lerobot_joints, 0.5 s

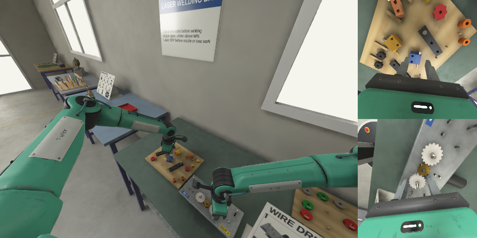R joints 90 24 -117 119 -104 67 1, 420 -57 65, 0 0 -100, 99 13 0, 51. L joints 96 32 -126 84 100 -58 137, 649 221 63, 0 -1 -100, -100 3 0, 44. Torso joints 738. Base. Camera 142 24 689, 81 22 -55, 26 -96 0
{"right_j1.pos": 89.9, "right_j2.pos": 23.5, "right_j3.pos": -117.3, "right_j4.pos": 118.8, "right_j5.pos": -104.5, "right_j6.pos": 66.6, "right_j7.pos": 0.9, "right_grip.pos": 46, "left_j1.pos": 96.3, "left_j2.pos": 31.5, "left_j3.pos": -125.8, "left_j4.pos": 84.4, "left_j5.pos": 99.9, "left_j6.pos": -58.1, "left_j7.pos": 136.5, "left_grip.pos": 40, "t1.pos": 737.6, "forward.pos": 0.0, "left.pos": 0.0, "turn_left.pos": 0.0}

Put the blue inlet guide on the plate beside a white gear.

{"right_j1.pos": 90.5, "right_j2.pos": 23.7, "right_j3.pos": -116.8, "right_j4.pos": 119.4, "right_j5.pos": -103.8, "right_j6.pos": 67.0, "right_j7.pos": 1.0, "right_grip.pos": 43, "left_j1.pos": 96.3, "left_j2.pos": 31.5, "left_j3.pos": -125.8, "left_j4.pos": 84.4, "left_j5.pos": 99.9, "left_j6.pos": -58.1, "left_j7.pos": 136.6, "left_grip.pos": 40, "t1.pos": 737.8, "forward.pos": 0.0, "left.pos": 0.2, "turn_left.pos": 0.0}
